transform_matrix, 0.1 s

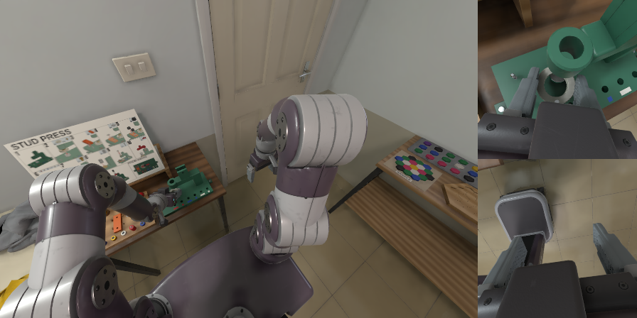R 276 -309 195, 0 0 -100, 0 -100 0, 94. L 476 41 47, 59 -37 -72, -54 -84 0, 49. Base. Camera 7 -40 733, 54 -33 -77, -52 -86 0
right matrix: 1.000 0.000 -0.001 0.276 0.000 -1.000 0.000 -0.309 -0.001 0.000 -1.000 0.195; gripper: 0.094
left matrix: 0.603 -0.537 0.590 0.476 -0.387 -0.843 -0.373 0.041 0.698 -0.004 -0.717 0.047; gripper: 0.049
base: 0.000 0.000 0.000

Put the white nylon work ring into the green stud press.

right matrix: 1.000 0.000 -0.001 0.276 0.000 -1.000 0.001 -0.309 -0.001 -0.001 -1.000 0.195
left matrix: 0.599 -0.550 0.582 0.492 -0.396 -0.835 -0.382 0.024 0.696 -0.002 -0.718 0.038; gripper: 0.044
